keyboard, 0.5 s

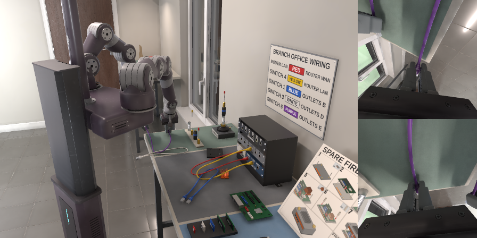R -77 703 1565, -9 92 37, -97 1 -26, 12. L -211 689 1577, 23 83 51, -88 40 -26, 12. Base. Camera 735, -1 38 93, 100 2 0

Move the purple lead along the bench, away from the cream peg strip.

R> d1 f11 s1 z14 L> f11 w1 q1 x12
